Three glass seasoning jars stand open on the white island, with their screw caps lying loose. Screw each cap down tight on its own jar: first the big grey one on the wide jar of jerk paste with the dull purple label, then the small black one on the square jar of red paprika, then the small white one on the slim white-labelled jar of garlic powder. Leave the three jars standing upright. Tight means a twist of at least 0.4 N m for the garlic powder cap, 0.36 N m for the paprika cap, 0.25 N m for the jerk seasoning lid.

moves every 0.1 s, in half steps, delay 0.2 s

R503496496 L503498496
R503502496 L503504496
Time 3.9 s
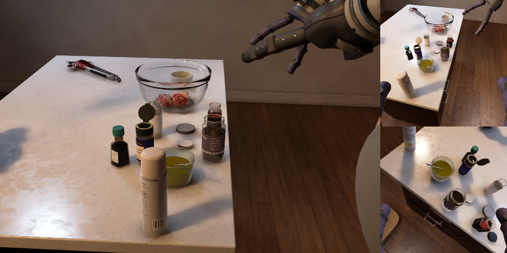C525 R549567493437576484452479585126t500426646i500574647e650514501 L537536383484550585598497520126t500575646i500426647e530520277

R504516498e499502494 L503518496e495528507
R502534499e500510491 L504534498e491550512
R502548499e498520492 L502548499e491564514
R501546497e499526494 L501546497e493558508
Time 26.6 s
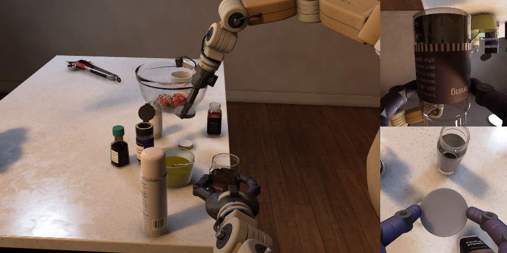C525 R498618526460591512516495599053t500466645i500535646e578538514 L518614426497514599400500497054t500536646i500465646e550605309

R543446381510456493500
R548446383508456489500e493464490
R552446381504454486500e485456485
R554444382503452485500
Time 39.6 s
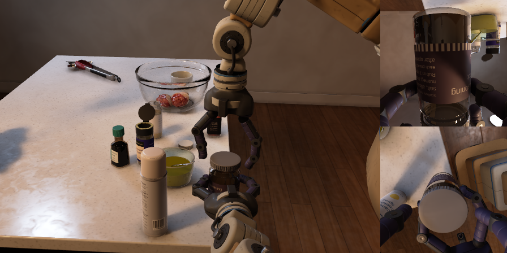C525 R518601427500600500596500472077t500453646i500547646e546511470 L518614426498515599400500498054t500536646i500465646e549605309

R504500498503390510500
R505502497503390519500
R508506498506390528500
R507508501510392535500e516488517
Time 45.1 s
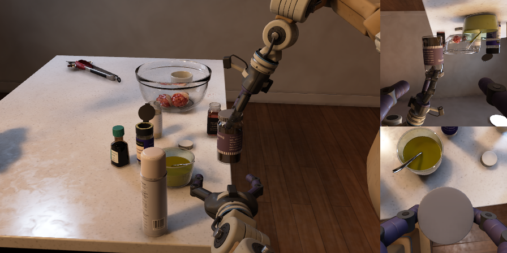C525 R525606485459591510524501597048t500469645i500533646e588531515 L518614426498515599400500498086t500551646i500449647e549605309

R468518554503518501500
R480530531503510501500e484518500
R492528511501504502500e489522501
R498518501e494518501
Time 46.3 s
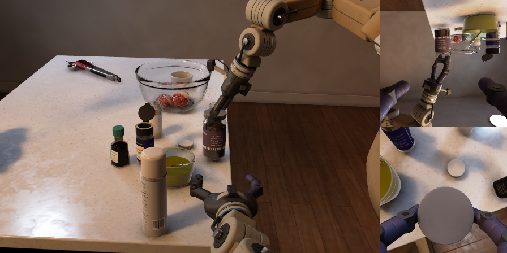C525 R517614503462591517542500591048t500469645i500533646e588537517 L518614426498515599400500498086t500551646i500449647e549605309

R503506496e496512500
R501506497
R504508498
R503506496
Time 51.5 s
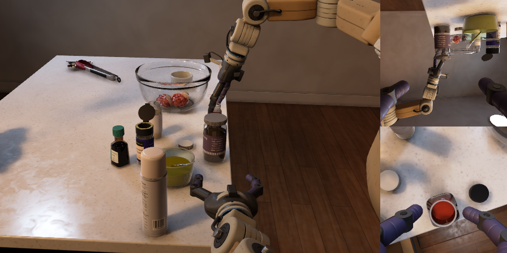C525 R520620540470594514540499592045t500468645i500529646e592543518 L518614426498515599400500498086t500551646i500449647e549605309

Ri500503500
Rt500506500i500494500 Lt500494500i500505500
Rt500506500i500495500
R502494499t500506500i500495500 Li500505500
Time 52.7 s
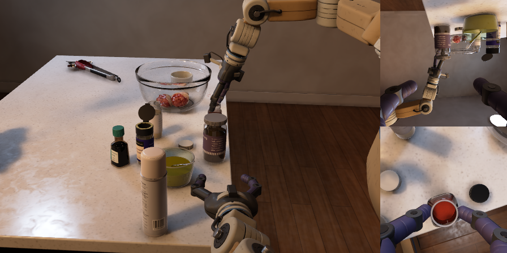C525 R520620540470594514540499592029t500478647i500524647e593543518 L518614426498514599400500498064t500543646i500462646e549605309

Rt500534482i500453471 Li500495500
R503492496t500532483i500454472
R503484496
R503470496498500501500
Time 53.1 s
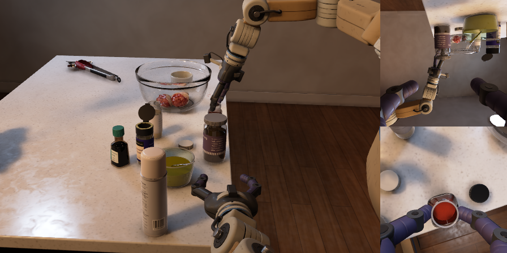C525 R520620540470594514540499592025t500480645i500522646e593543518 L518614426498515599400500498066t500542646i500460646e549605309

R503444496
R501420497
R501398497
R501388493e481452490
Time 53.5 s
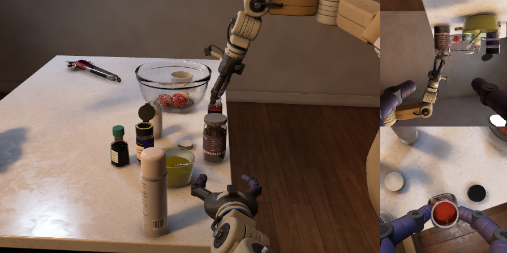C525 R520613540469594513540500592025t500480645i500522646e593542518 L518614426498514599400500498069t500543646i500458646e549605309

R495384478e477428483
R489394463502498499500e480416476
R482418437e480426475
R473446412499498498500e473448476
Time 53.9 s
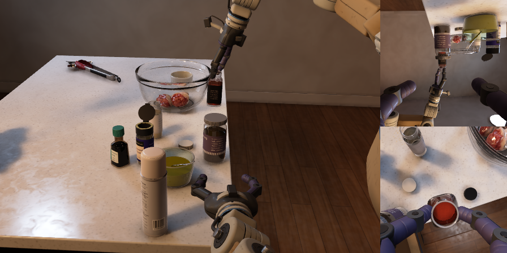C525 R519592538469594513540501592025t500480645i500522646e591533517 L518614426498514599400500498069t500543646i500458646e549605309

R472474397499496498500e469468480
R471488388e470476482
R482496387500496500500e473480483
R491498382498494501500e472480481
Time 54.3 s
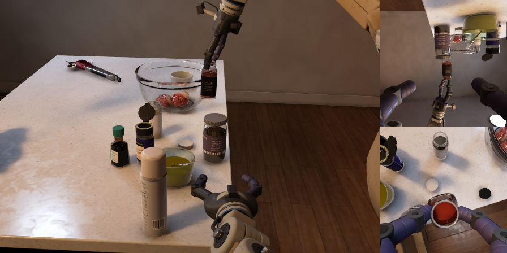C525 R513582521470594513538499593025t500480645i500522646e587522512 L518614426498514599400500498069t500543646i500458646e549605309

R502498381e477472478
R508496380498496501500e476464472
R513498381498496501500e472466470
R514502383497494499500e466470466
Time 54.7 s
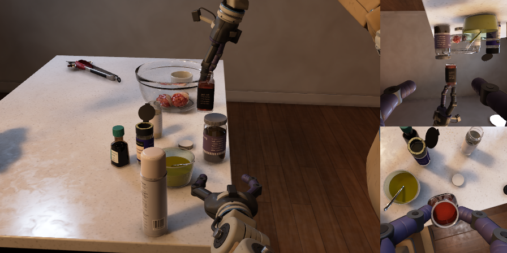C525 R511582498469594512536499593025t500480645i500522646e582517509 L518614426498514599400500498069t500543646i500458646e549605309

R515506385497494499500e461472462
R515510385e456472456
R517516384497496499500e450476450
R520522385497494499500e445478441
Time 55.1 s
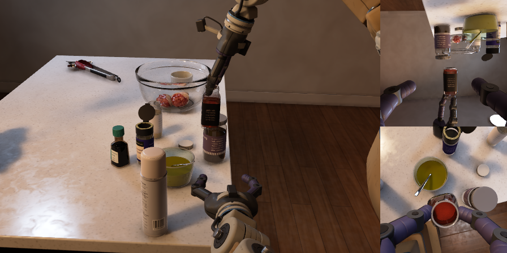C525 R513584474468594512533499595025t500480645i500522646e576510501 L518614426498514599400500498069t500543646i500458646e549605309

R519528388
R517534388498496501500
R514542395
R510548401
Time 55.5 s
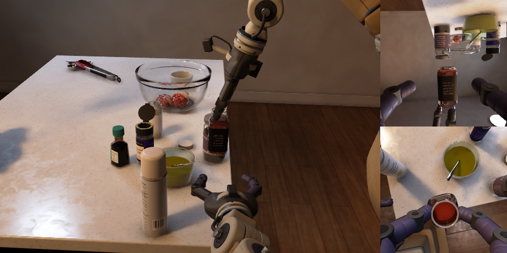C525 R517589452468594510530500595025t500480645i500522646e565504489 L518614426498514599400500498069t500543646i500458646e549605309

R507548412
R505542429
R505530450e469514451
R504516470e484508470
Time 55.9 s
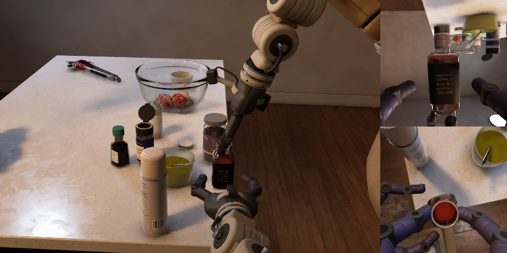C525 R518599433468594510529500596025t500480645i500522646e551505472 L518614426498514599400500498069t500543646i500458646e549605309

R504506486e493504488
hold
R502496499
hold
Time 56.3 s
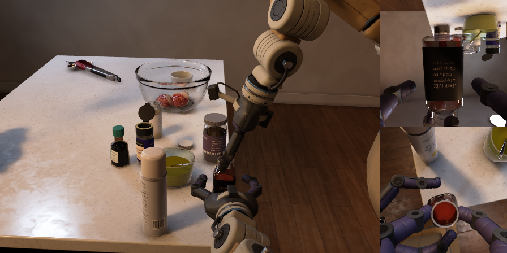C525 R518603427468594510529500596025t500480645i500522646e547507464 L518614426498514599400500498069t500543646i500458646e549605309

hold
hold
hold
hold
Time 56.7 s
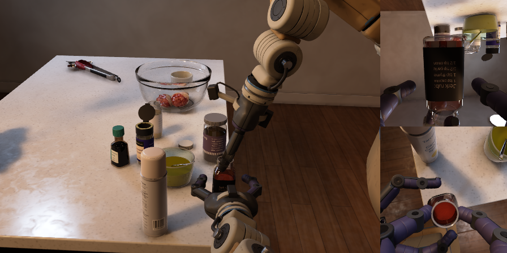C525 R518603427468594510529500596025t500480645i500522646e547507464 L518614426498514599400500498069t500543646i500458646e549605309

Lt500495500i500505500
L503498501
Lt500495500i500505500
Lt500495500i500505500
Lt500495500i500505500
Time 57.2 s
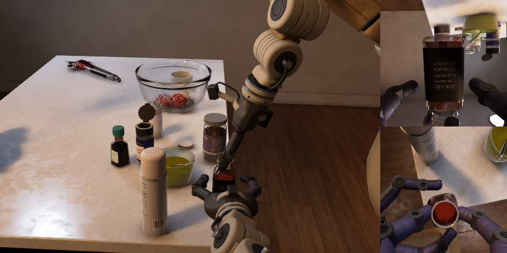C525 R518603427468594510529500596025t500480645i500522646e547507464 L518614426498514599400500498062t500539646i500461646e549605310

Lt500495500i500505500
Lt500495500i500505500
Lt500495500i500505500
Lt500495500i500505500
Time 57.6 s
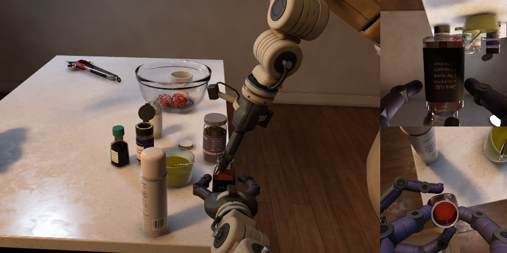C525 R518603427468594510529500596025t500480645i500522646e547507464 L518614426498514599400500498050t500533646i500467646e549605310

Lt500495500i500505500
Lt500495500i500505500
Lt500499500i500501500
Lt500488496i500519494
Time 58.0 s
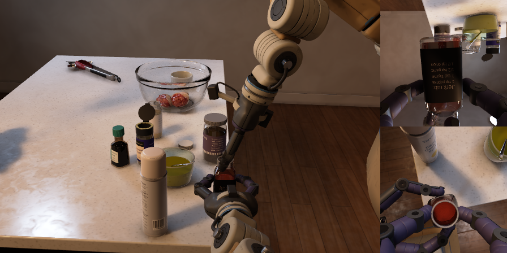C525 R518603427468594510529500596025t500480645i500522646e547507464 L518614426498514599400500498039t500527646i500472647e549605310

Lt500475490i500536484
Lt500466484i500547474
Rt500531484i500454471
Lt500467484i500546475
hold
Rt500524489i500463481
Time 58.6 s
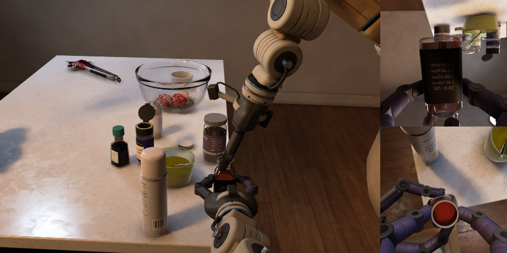C525 R518603427468594509529500596025t500480645i500522646e547507464 L518614426498514599400500498035t500525645i500474646e549605310

Rt500508497i500486496
Rt500499500i500501500
Rt500497500i500503500
Rt500496500i500505500
R502498499t500483500i500515500
Ri500513500
Rt500489500i500509500
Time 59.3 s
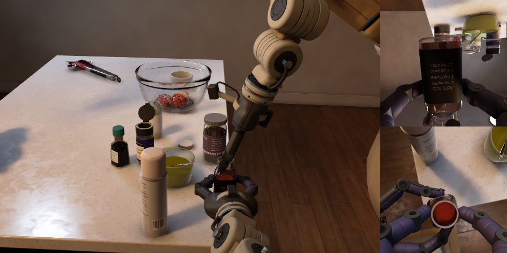C525 R518603427468594509529500596032t500477645i500525646e547507464 L518614426498515599400500498035t500525645i500474646e549605310

hold
hold
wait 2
R502492499
R502474504
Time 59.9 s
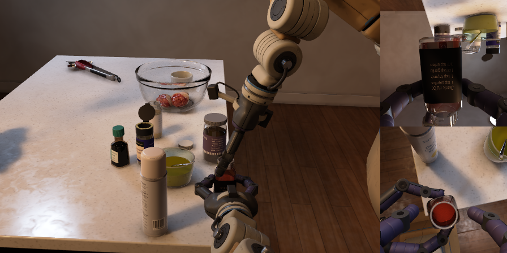C525 R518603427468594510529500596059t500462646i500537647e547507464 L518614426498514599400500498035t500525645i500474646e549605310

R501454515
R494448556495502503500
R484456597489504506500
R477484626486504508500
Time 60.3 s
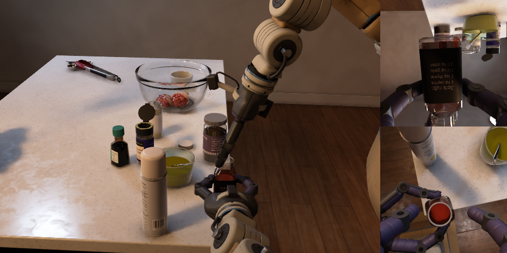C525 R518597430468594509529501596059t500462646i500537647e550505466 L518614426498514599400500498035t500525645i500474646e549605310

R473510635486504508500e571558635
R471526641490506507500e574570619
R473526640493508508500
R475526639498510508500e566582580
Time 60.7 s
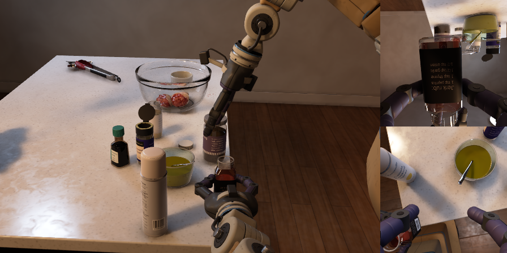C525 R512596455464593501532512594059t500462646i500537647e563511493 L518614427498515599400500498035t500525645i500474646e549605310

R477524635502510508500
R477526638507510508500
R479526638508510507500e539554529
R484526638510512506500e529546521
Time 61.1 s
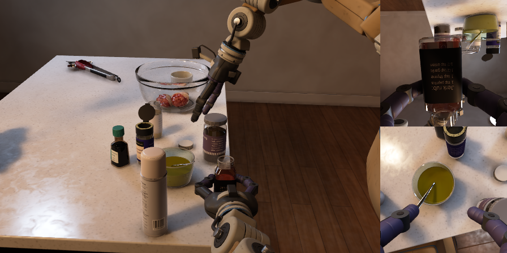C525 R507601480460592501536515592059t500462646i500537647e578526511 L518614427498515599400500498035t500525645i500474646e549605309

R491524639511512503500e522542515
R503522637509512500500
R520524637506510494500
R534522634506510490500
